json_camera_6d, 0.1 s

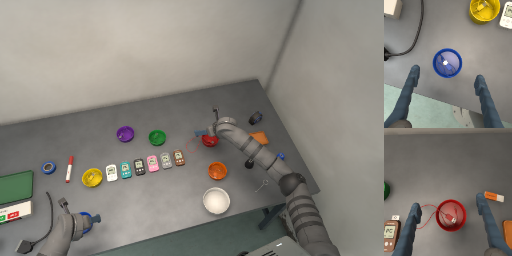R 87 1 1373, -23 0 97, 91 -36 21, 124. L -442 384 1086, -24 29 93, 91 -27 32, 124. Camera 1227, 4 -56 -83
{"right": {"position": [0.087, 0.001, 1.373], "rotation": [-0.349, -0.933, -0.086, 0.908, -0.360, 0.213], "gripper": 0.124}, "left": {"position": [-0.442, 0.384, 1.086], "rotation": [-0.341, -0.918, 0.205, 0.910, -0.268, 0.316], "gripper": 0.124}}

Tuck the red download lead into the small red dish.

{"right": {"position": [0.087, 0.001, 1.373], "rotation": [-0.351, -0.933, -0.086, 0.908, -0.361, 0.212], "gripper": 0.124}, "left": {"position": [-0.442, 0.384, 1.086], "rotation": [-0.341, -0.918, 0.205, 0.910, -0.268, 0.316], "gripper": 0.124}}
